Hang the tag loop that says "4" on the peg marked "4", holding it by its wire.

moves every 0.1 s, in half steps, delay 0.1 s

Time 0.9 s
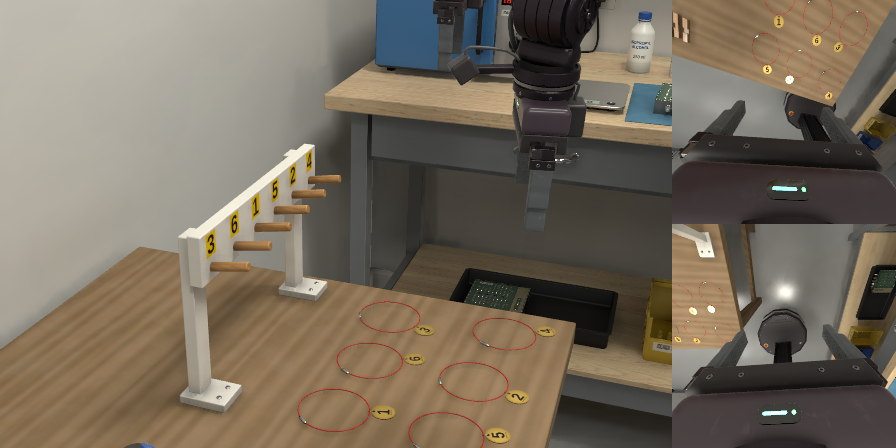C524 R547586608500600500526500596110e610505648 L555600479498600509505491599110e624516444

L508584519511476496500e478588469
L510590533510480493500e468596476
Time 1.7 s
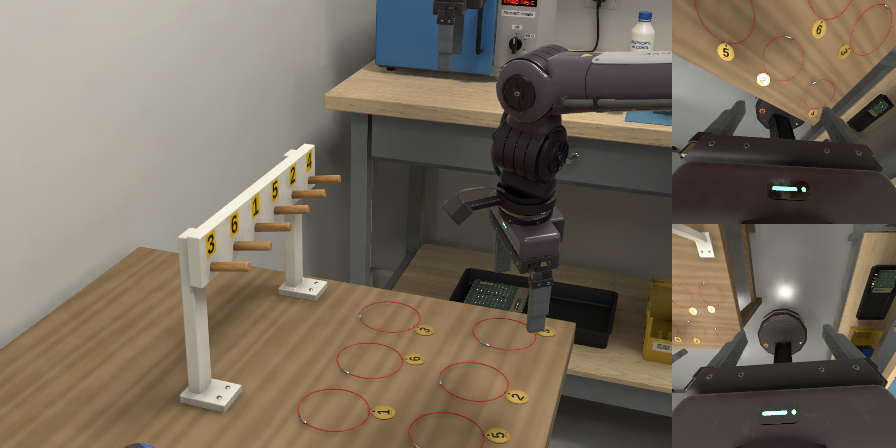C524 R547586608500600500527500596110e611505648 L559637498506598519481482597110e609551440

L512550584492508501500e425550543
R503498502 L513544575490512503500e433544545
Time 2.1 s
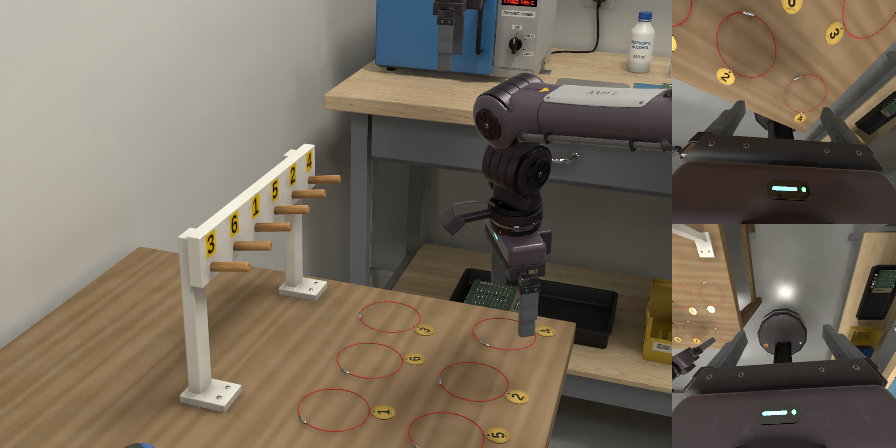C524 R547586608500600500527500596110e611505648 L561649516508599512487489599110e595563448

L505518544488512509500e449514544
L504514535490510507500e457510540
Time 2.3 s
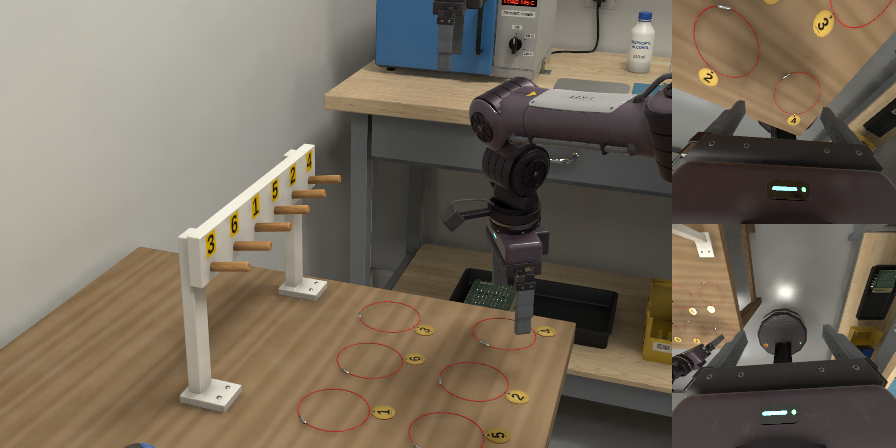C524 R547586608500600500527500596110e611505648 L562653524505600506493494600110e586566456

L502510527492508507500e468506533
L501506518495506506500e478502523
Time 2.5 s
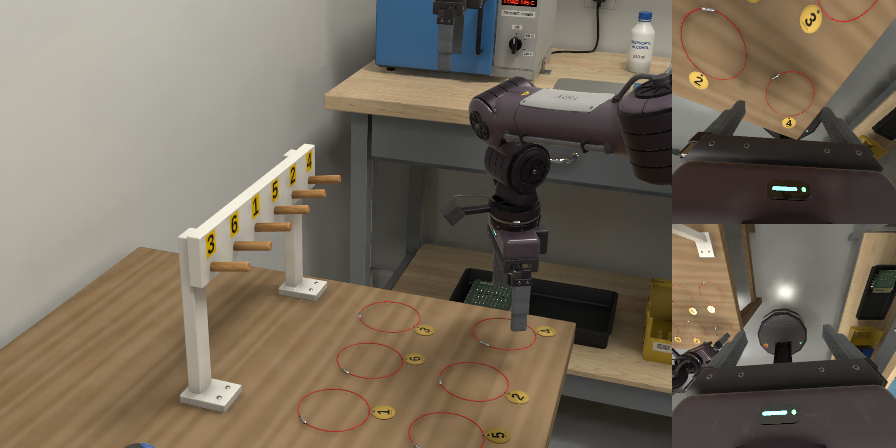C524 R547586608500600500527500596110e611505648 L562654526503600503496497600110e584566458

L502502511496504505500
hold
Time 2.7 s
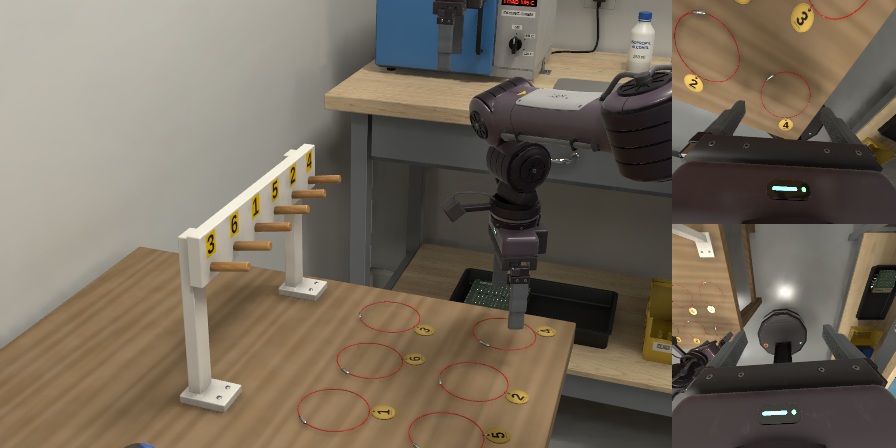C524 R547586608500600500526500596110e611505648 L562655529500600501499499600110e581566461

hold
hold
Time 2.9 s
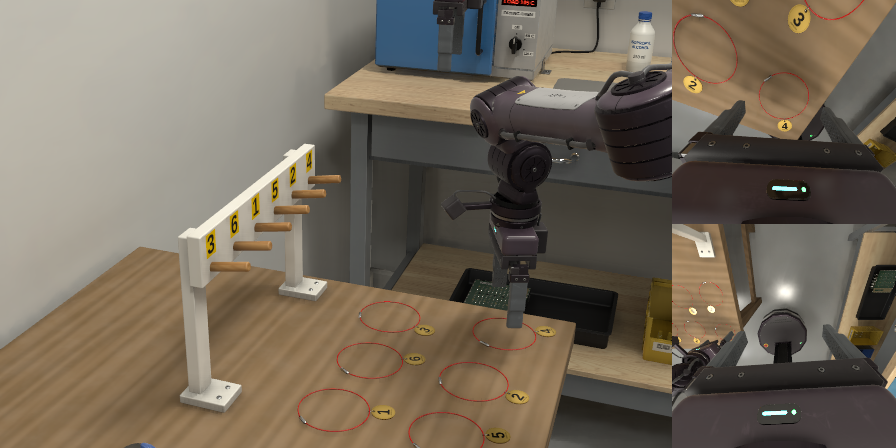C524 R547586608500600500526500596110e611505648 L562655529500600500499500600110e580567461

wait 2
L505498504
hold
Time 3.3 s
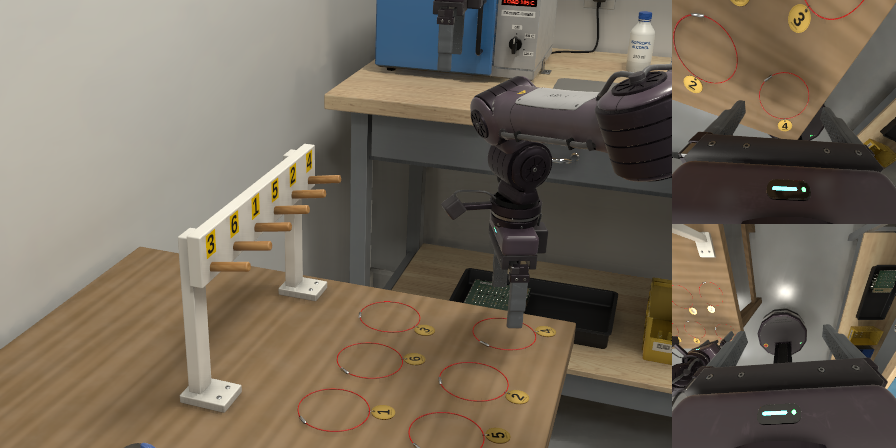C524 R547586608500600500526500596110e611505648 L562655529500600500499500600110e581567461

hold
L503518500
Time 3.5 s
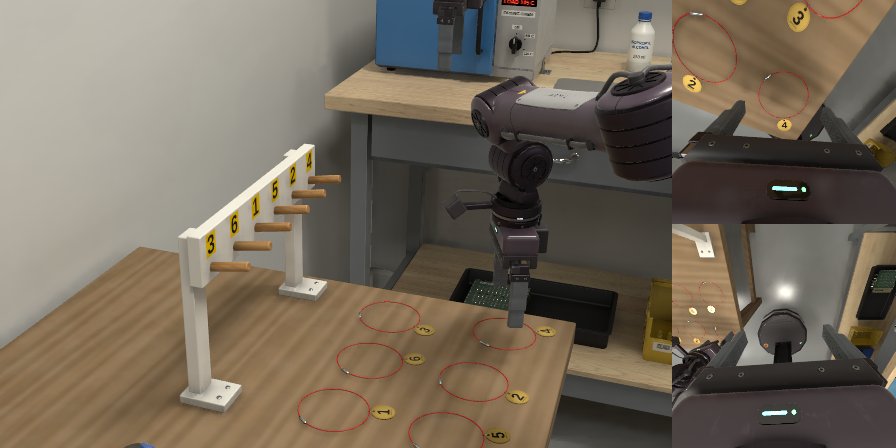C524 R547586608500600500526500596110e611505648 L562655529500600500499500600110e580567461

L503536500
L502540501
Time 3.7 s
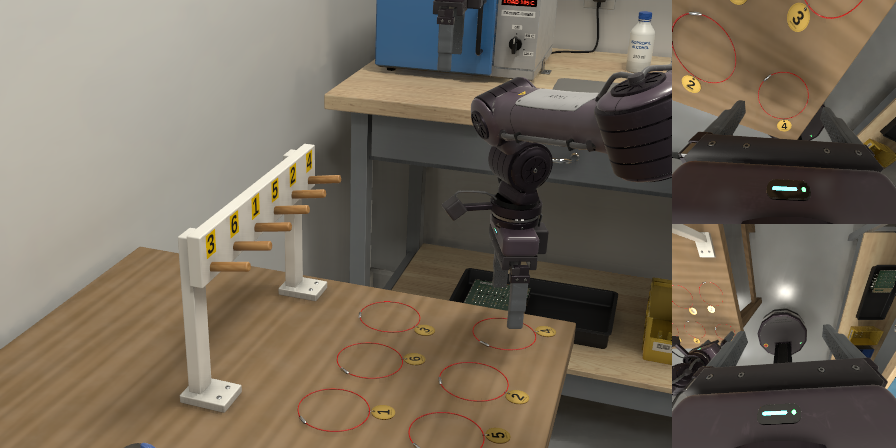C524 R547586608500600500527500596110e611505648 L563658529500600500499500600110e581568461

L502534501
L503526502
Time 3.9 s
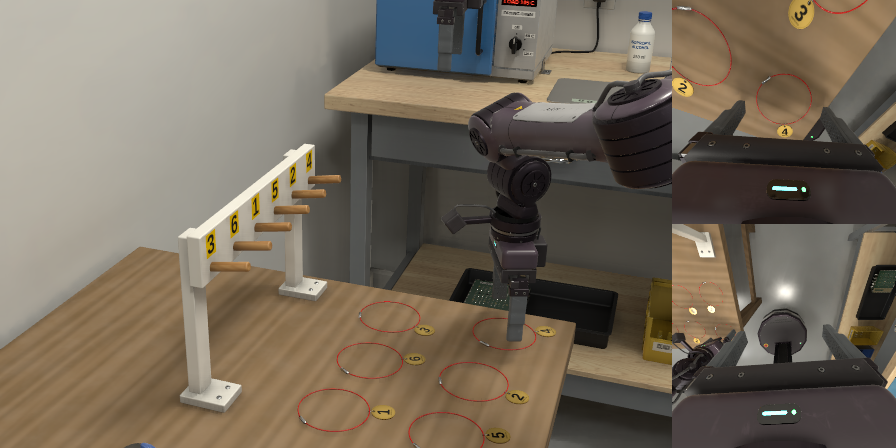C524 R547586608500600500527500596110e611505648 L562662529500600500499500600110e581569462

L502520501
L503516500
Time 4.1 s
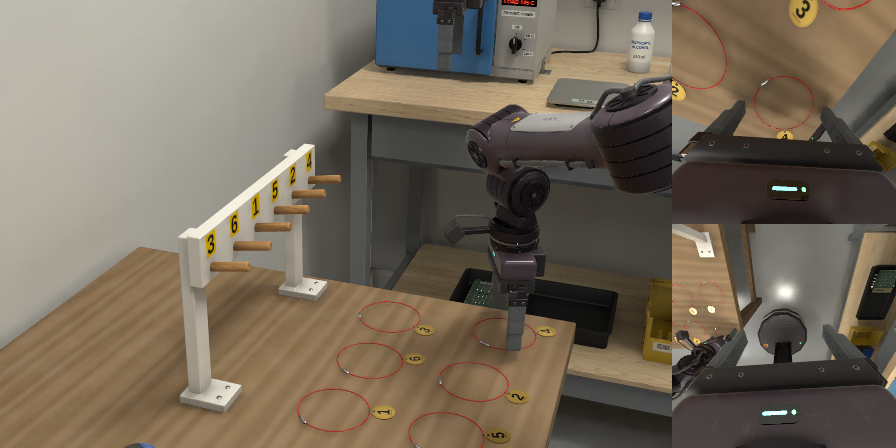C524 R547586608500600500527500596110e611505648 L562665529500600500499500600110e581571462

L502514501
L502508501
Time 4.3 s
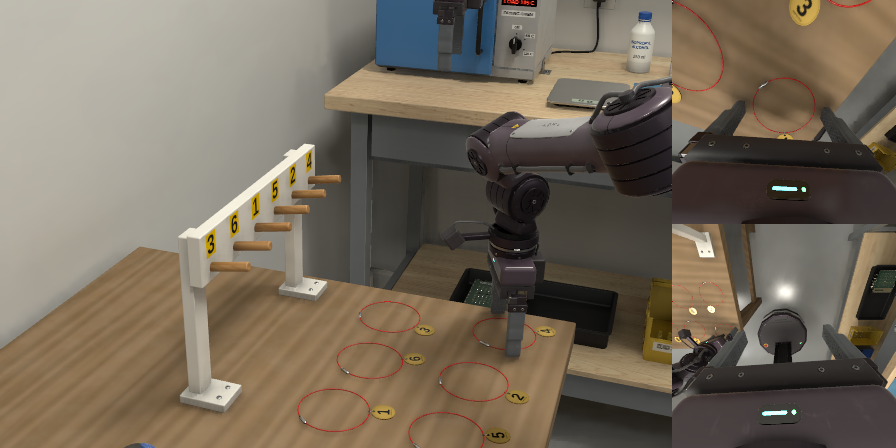C524 R547586608500600500526500596110e611505648 L562667529500600500499500600110e581571462

L502508501500500500479
hold
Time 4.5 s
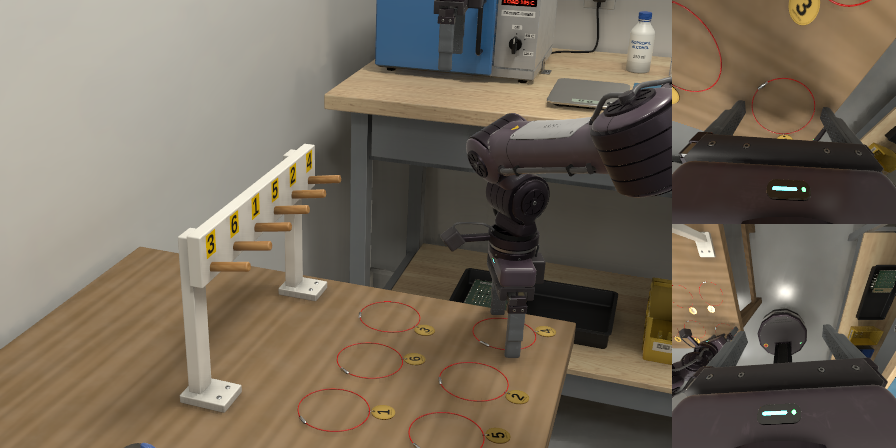C524 R547586608500600500527500596110e610505648 L562667529500600500499500600110e581572463

hold
hold
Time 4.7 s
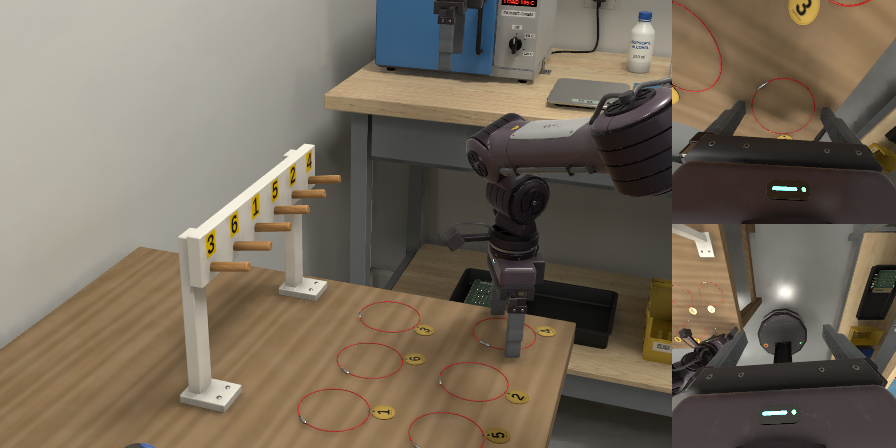C524 R547586608500600500527500596110e610505648 L562667529500600500499500600110e581572463

hold
L500500500502500501508
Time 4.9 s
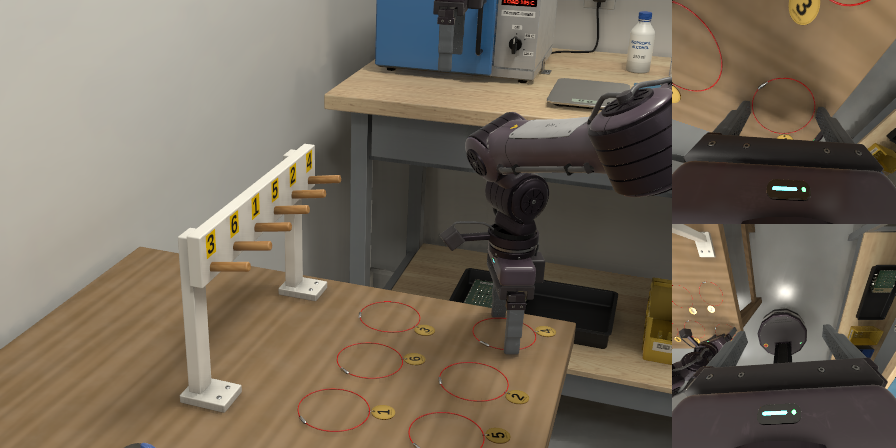C524 R547586608500600500527500596110e610505648 L562667530500600500500500600091e580572463

hold
hold
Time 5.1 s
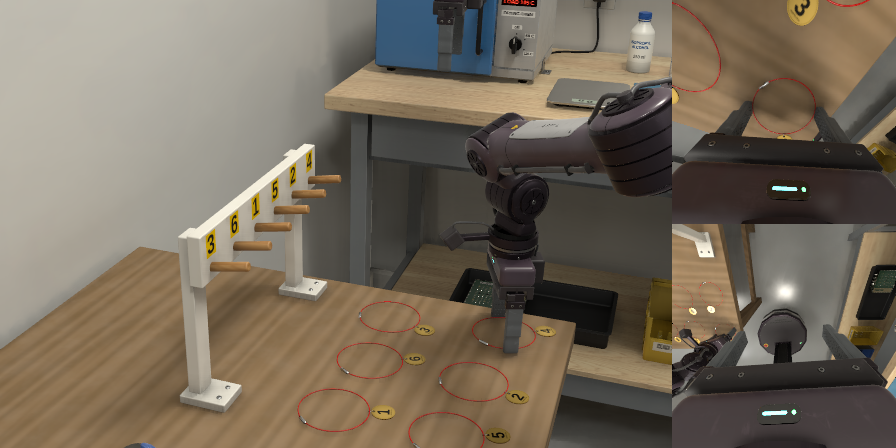C524 R547586608500600500527500596110e610505648 L562667529500600500500500600091e580572463

hold
hold
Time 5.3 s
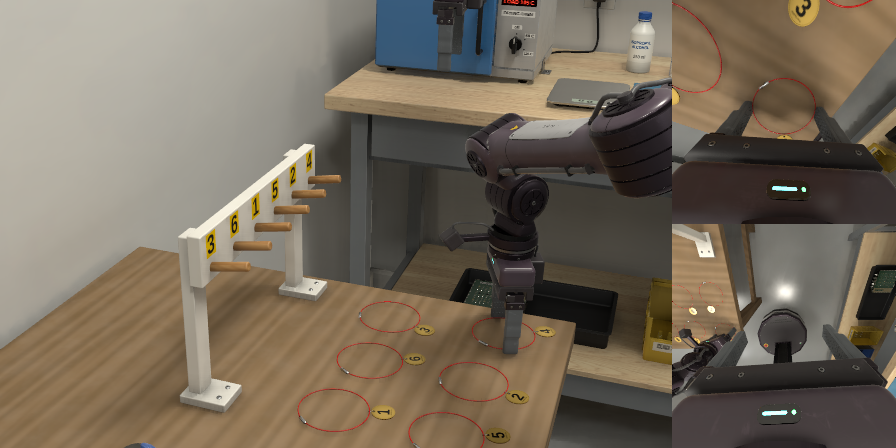C524 R547586608500600500526500596110e611505648 L562667529500600500500500600091e581572463

hold
hold
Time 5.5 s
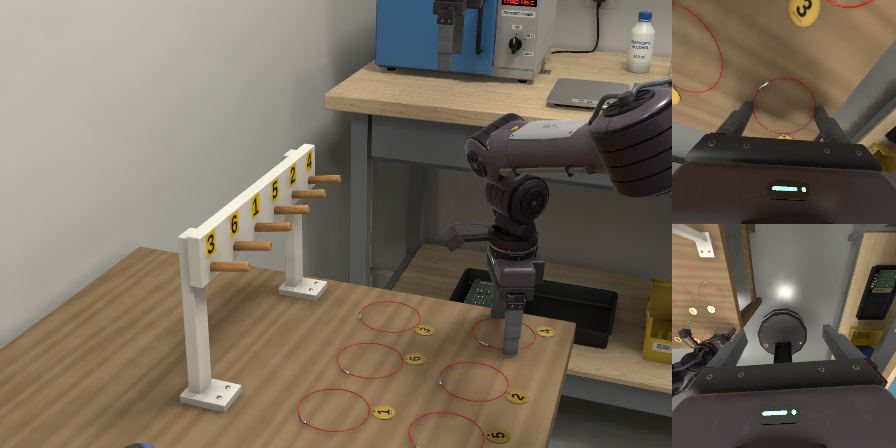C524 R547586608500600500526500596110e611505648 L562667529500600500499500600091e581572463

hold
R503500502 L503500502498500499491
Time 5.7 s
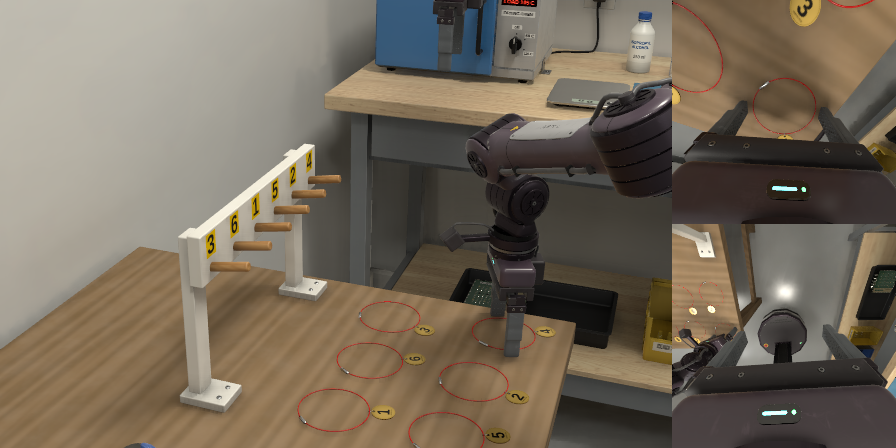C524 R547586608500600500526500596110e611505648 L562667529500600500499500600103e581572463

hold
L502504501
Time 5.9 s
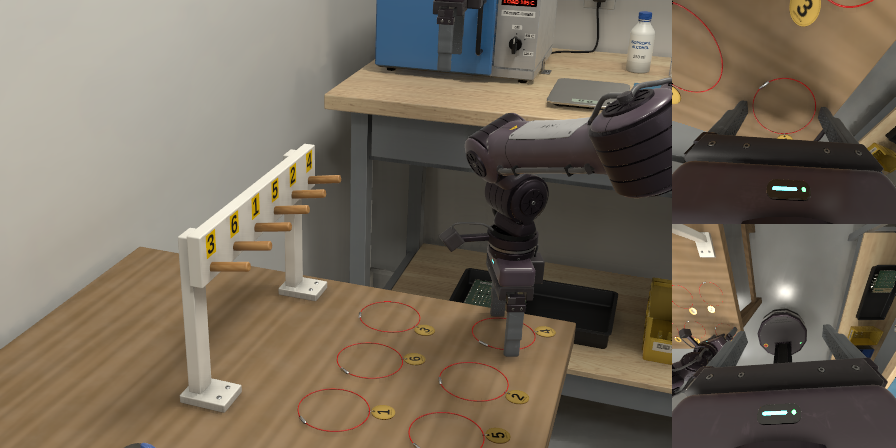C524 R547586608500600500527500596110e611505648 L562667529500600500499500600103e581572463

L503504500500500500491
hold
